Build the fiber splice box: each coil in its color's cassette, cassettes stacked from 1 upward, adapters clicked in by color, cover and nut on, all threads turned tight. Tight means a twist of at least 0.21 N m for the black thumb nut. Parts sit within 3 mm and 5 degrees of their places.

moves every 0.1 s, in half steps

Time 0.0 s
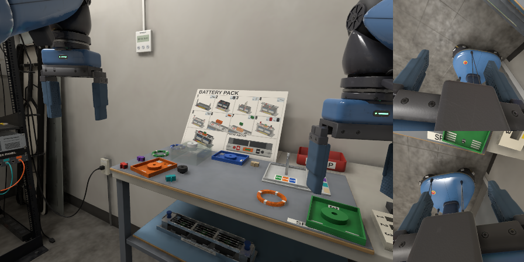C511 R557534319500600500599500488094e554492241 L437516357500600500599500488094e443480281

hold
B501501500
B503503499
B506505498
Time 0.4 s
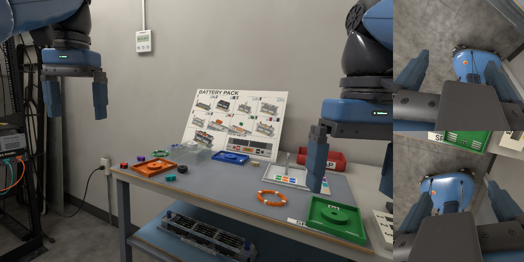C511 R557534320500600500599500488094e553492241 L437515358500600500599500488094e442480282

B509508497
B512512496
B515514495
B517516495
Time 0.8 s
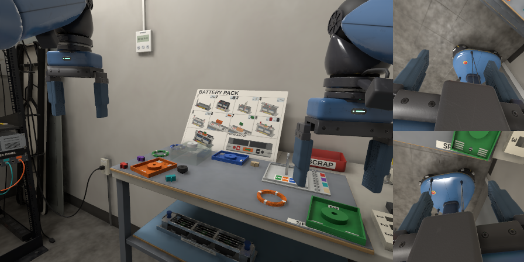C511 R554534325500600500599500487094e550492246 L435515365500600500599500487094e439480288

B519519494
R500500500 L500500500 B522521493
B525523492
B527525492
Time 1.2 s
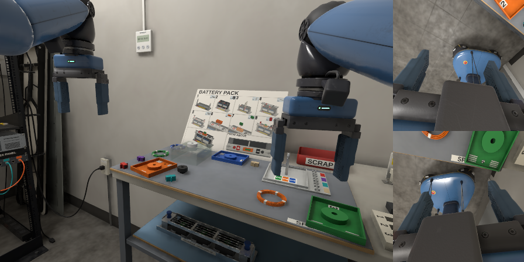C511 R548534335500600500599500485094e543492256 L430515378500600500599500485094e433480300

B528527491
B530528490
B532529490
B533531490
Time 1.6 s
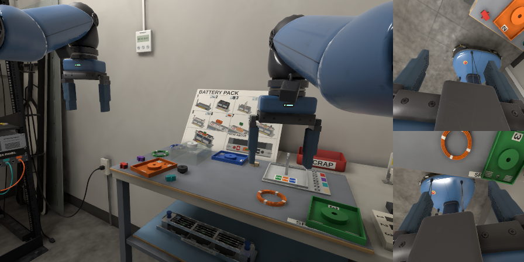C511 R541534349500600500598500482094e533492269 L424515395500600500598500482094e425480317

B534532489
B535533489
B536534489
B536534488
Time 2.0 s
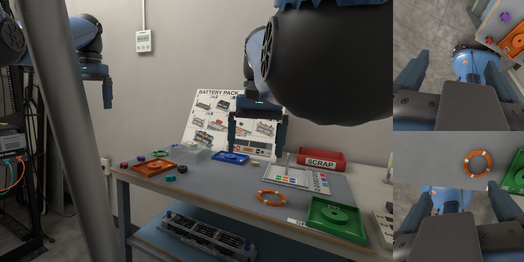C511 R533534365500600500598500478094e523492286 L417515415500600500598500478094e416480336

B537534488
B537534489
B536534489
B535533488
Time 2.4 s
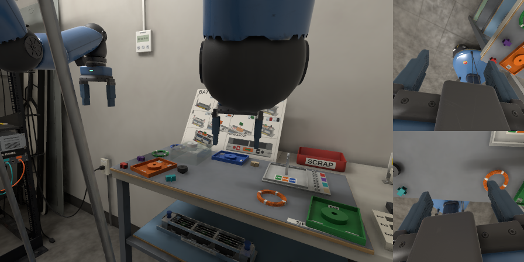C511 R525534382500600500597500475094e512492303 L412516436500600500597500475094e408480357

B535533489
B534532489
B533531490
B531529490
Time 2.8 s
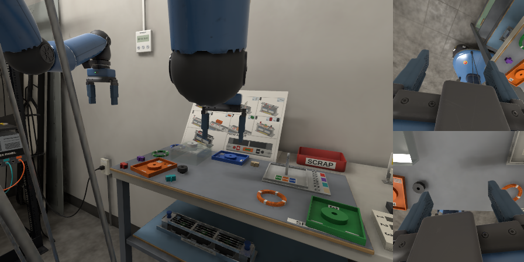C511 R519534398500600500596500471094e503492319 L407516456500600500596500471094e400480377

B530528491
B528526491
B526525492
B523522492
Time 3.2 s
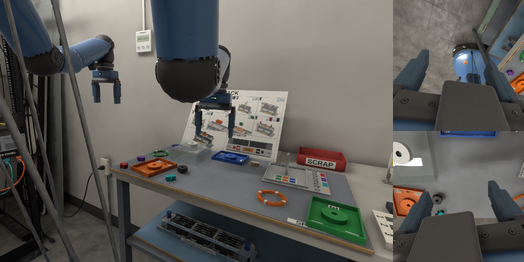C511 R514534411500600500595500469094e496492333 L404516472500600500595500469094e395480394

B521520493
B519518494
B517516495
B514513496
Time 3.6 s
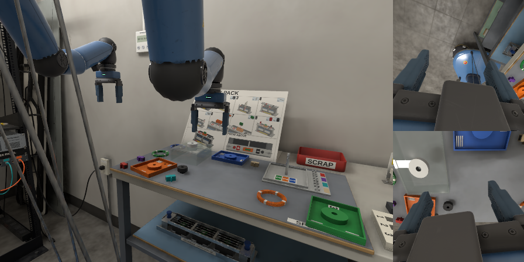C511 R511534419500600500594500467094e492492343 L402516482500600500594500467094e391480406

B511510497
B508507497
B505505498
hold
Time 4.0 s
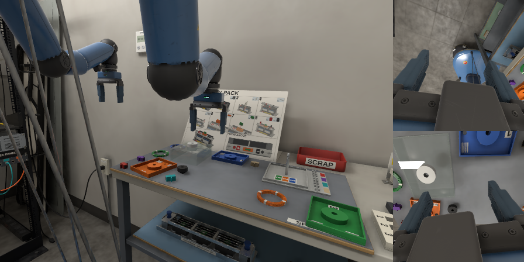C511 R510534423500600500594500466094e490492347 L402516486500600500594500467094e390480411

hold
hold
hold
hold
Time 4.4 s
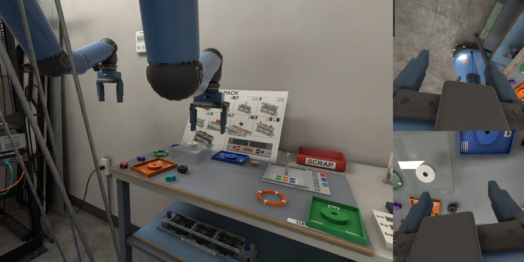C511 R510534422500600500594500466094e490492347 L402515486500600500594500467094e390480411

hold
L500502500
R500498500e500508502 L500508500e500508500
Re501518504 L500518500e500520500
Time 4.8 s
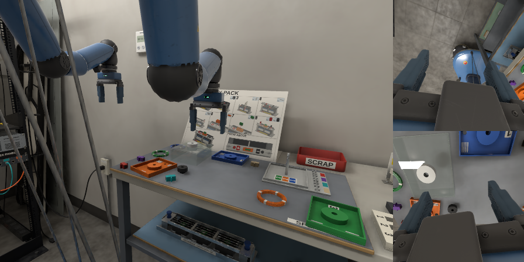C511 R510534422500600500594500467094e490492347 L402517486500600500594500467094e390481411

Re501526506 L500524498e500526500
Re503526507 L500524500e500528500
R500500500e501522506 L500522500e500524500
Re501516504 L500514500e500516500
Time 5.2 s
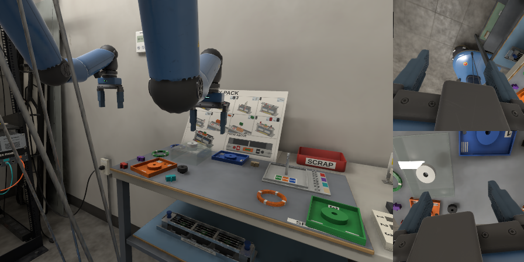C511 R510534422500600500594500466094e490498348 L402522486500600500594500467094e390487411

L500506500
hold
hold
hold
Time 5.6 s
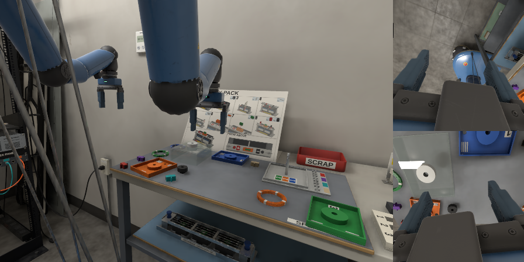C511 R510534422500600500594500466094e490499349 L402523486500600500594500467094e390488411

R487504506500492500496
R471508513500482500500
R448512521500470500500
R428518528500458500500
